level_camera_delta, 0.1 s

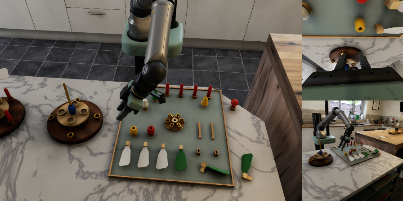R -110 733 646, -54 84 -2, 4 0 -100, 36. Base. Camera 1699, 0 72 70, 100 0 0

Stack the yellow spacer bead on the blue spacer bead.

R534516483500512500500 B500500500
